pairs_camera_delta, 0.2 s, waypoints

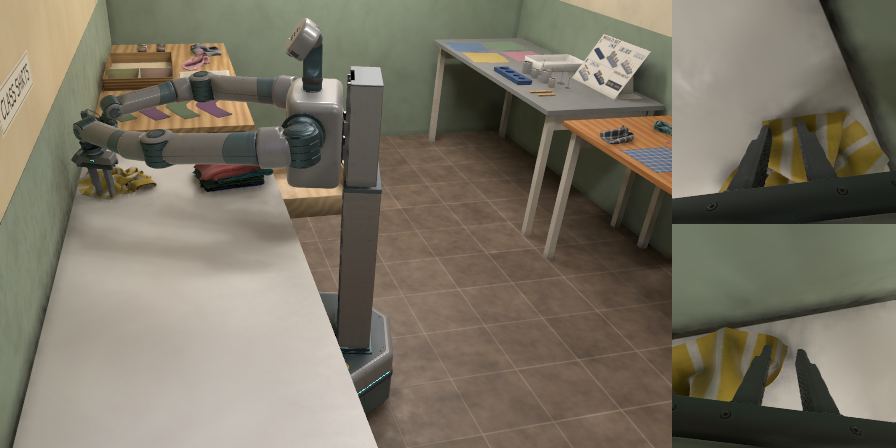R -911 -216 2368, -41 78 47, 8 -48 87, 34. L -809 -112 2202, -1 76 65, -98 -12 13, 35. Base. Camera 1805, 4 -87 -49

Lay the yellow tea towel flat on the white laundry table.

R: position x=-3 y=+6 z=+3 rotation rx=+0.1 ry=+0.0 rz=+0.1 | L: position x=+0 y=+3 z=+3 rotation rx=+0.0 ry=-0.1 rz=-0.6 | base forward=+0 left=+0 turn_left=+0.0
